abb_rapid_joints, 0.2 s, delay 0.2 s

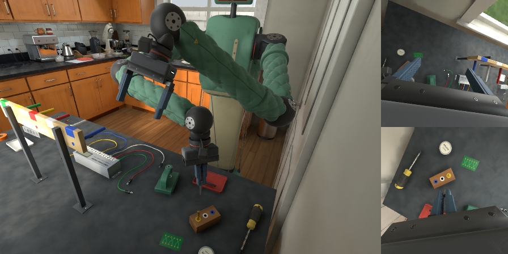R joints 80 18 -90 84 -107 73 -149, 871 103 970, 19 16 -97, 61 -79 -1, 7. L joints 70 10 -43 83 46 -101 44, 954 -54 1245, 41 -22 -88, -12 -98 19, 110. Torso joints 767. Camera 1341 229 1439, -82 -30 -48, -36 93 3
T_ROB_R: MoveAbsJ [80.0,17.8,-90.5,84.3,-106.8,72.6,-149.4], vmax, fine, tool0;
T_ROB_R: g_MoveTo 6.7;
T_ROB_L: MoveAbsJ [69.8,9.5,-43.1,82.9,46.0,-100.6,44.4], vmax, fine, tool0;
T_ROB_L: g_MoveTo 110.0;
Set_torso [767.3];

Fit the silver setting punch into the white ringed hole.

T_ROB_R: MoveAbsJ [77.9,13.7,-91.6,77.3,-106.8,68.9,-158.4], vmax, fine, tool0;
T_ROB_R: g_MoveTo 0.0;
T_ROB_L: MoveAbsJ [69.7,9.6,-43.1,83.0,46.0,-100.7,44.5], vmax, fine, tool0;
